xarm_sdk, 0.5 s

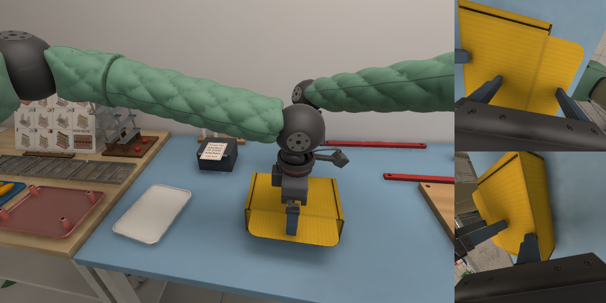R 831 -154 894, -57 -4 -82, 82 6 -58, 0. L 701 -133 895, 5 0 -100, -100 -7 -5, 108. Camera 304 -144 1310, 78 30 -55, 30 -95 -9
right.set_servo_cartesian([831.1, -153.9, 893.8, -144.9, -0.3, 93.9])
right.set_gripper_position(0)
left.set_servo_cartesian([700.7, -133.0, 894.6, -177.2, -0.1, -85.9])
left.set_gripper_position(836)

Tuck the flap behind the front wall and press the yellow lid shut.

right.set_servo_cartesian([830.7, -153.9, 885.4, -145.1, -0.3, 93.9])
left.set_servo_cartesian([701.7, -131.1, 876.9, -158.5, 0.2, -86.2])
left.set_gripper_position(837)
